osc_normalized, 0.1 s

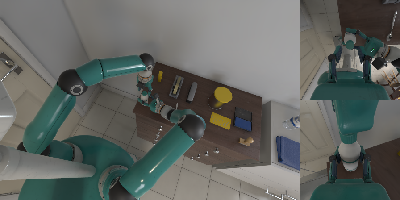R 537 -78 69, 33 90 -29, 94 -34 0, 45. L 532 -87 169, 0 0 -100, -8 -100 0, 49. Camera 133 -236 891, 44 12 -89, 36 -93 5

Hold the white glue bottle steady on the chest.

[-0.002, 0.000, -0.009, 0.000, 0.000, 0.000, 0.24, 0.005, 0.001, -0.053, 0.002, 0.006, 0.000, 0.15]
